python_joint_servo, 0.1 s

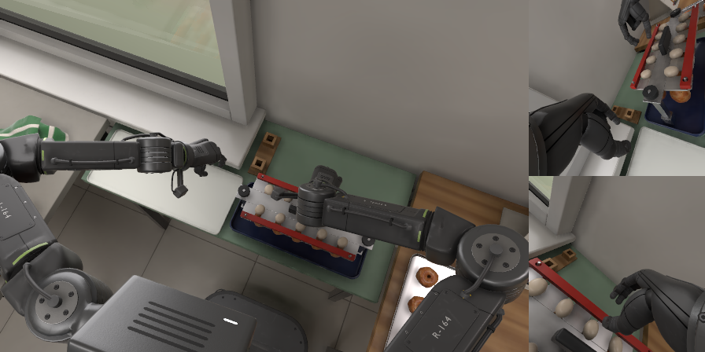R joints 95 27 -116 117 45 -72 104, 477 -46 957, -3 0 -100, 100 0 -3, 28, tips 12 18 105, 20 59 106, 6 58 105, -8 34 50, -18 34 45. L joints 85 71 -109 127 51 -39 37, 436 204 946, 0 -1 -100, -82 58 -1, 18, tips 12 -18 104, 13 -61 105, 6 -37 62, -8 -34 56, -18 -33 50. Torso joints 780. Base. Camera 160 -64 1839, 32 15 -93, 38 -92 -2
right.servo_j([1.658, 0.476, -2.017, 2.048, 0.788, -1.255, 1.821])
right.gripper.move(0.028)
right.move_thumb(0.012, 0.018, 0.105)
right.move_index(0.020, 0.059, 0.106)
right.move_middle(0.006, 0.058, 0.105)
right.move_ring(-0.008, 0.034, 0.050)
right.move_little(-0.018, 0.034, 0.045)
left.servo_j([1.489, 1.235, -1.911, 2.216, 0.895, -0.685, 0.647])
left.gripper.move(0.018)
left.move_thumb(0.012, -0.018, 0.104)
left.move_index(0.013, -0.061, 0.105)
left.move_middle(0.006, -0.037, 0.062)
left.move_ring(-0.008, -0.034, 0.056)
left.move_little(-0.018, -0.033, 0.050)
torso.move(0.780)
base.move(0.000, 0.000, 0.000)

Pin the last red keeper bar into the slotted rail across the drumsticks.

right.servo_j([1.749, 0.666, -2.051, 2.181, 0.798, -1.171, 1.683])
right.gripper.move(0.026)
right.move_thumb(0.012, 0.020, 0.105)
right.move_middle(0.006, 0.059, 0.105)
right.move_ring(-0.008, 0.034, 0.053)
right.move_little(-0.018, 0.034, 0.048)
left.servo_j([1.484, 1.232, -1.912, 2.215, 0.886, -0.684, 0.653])
left.move_thumb(0.012, -0.018, 0.105)
left.move_middle(0.006, -0.036, 0.061)
left.move_ring(-0.009, -0.034, 0.055)
torso.move(0.782)
